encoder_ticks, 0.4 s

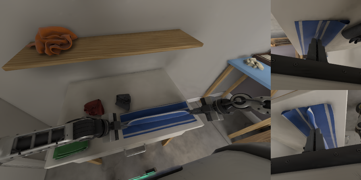R joints 82 102 -125 113 -69 27 80, 292 -390 859, 36 40 -84, -93 16 -32, 2. L joints 49 40 -93 121 35 -42 173, 311 -11 856, 20 -62 -75, 96 -4 29, 2. Torso joints 474. Base. Head -14 49. Camera 116 -19 1345, 64 -16 -75, -25 -97 0
2984,3210,623,3328,1266,2357,2956,2,2600,2506,988,3425,2441,1567,4011,2,474,0,0,2048,1886,2602

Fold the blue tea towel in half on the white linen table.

2951,3194,578,3317,1349,2259,2851,0,2491,2508,1033,3421,2325,1565,4021,0,474,0,0,2048,1886,2601
